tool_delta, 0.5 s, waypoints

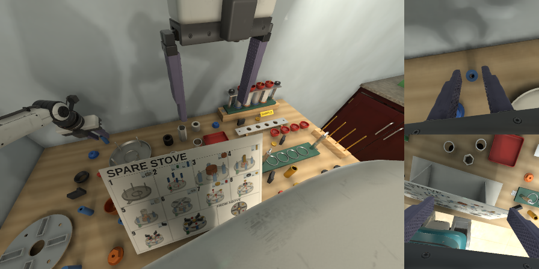R 26 169 230, 0 100 0, 91 0 41, 128. L -486 495 423, -12 91 39, 96 0 30, 36. Base. Head -24 49. Camera 1367, 0 75 66, 100 0 0

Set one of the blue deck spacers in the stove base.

R500500500 L499500502500500499464 B500500500
